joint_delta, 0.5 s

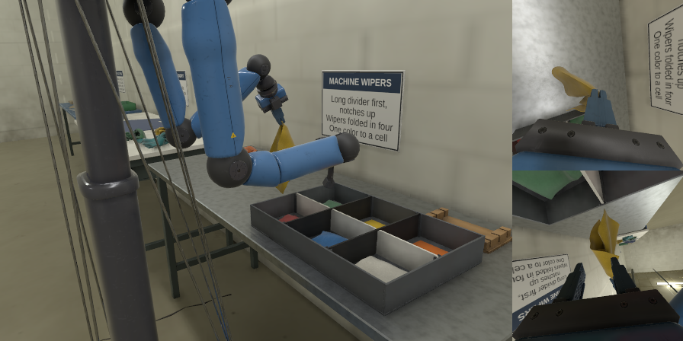R joints 3 -3 98 68 -79 -80, 478 -35 211, 28 90 -34, -96 29 0, 48. L joints -17 5 128 -22 -105 -99, 503 171 302, 50 23 -83, 85 -31 43, 2. Torso joints 815. Base. Camera -247 -909 512, 49 82 -29, 85 -52 -5

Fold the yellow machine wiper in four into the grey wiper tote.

R496496504499508503500 L498503495494499491498 B500500500
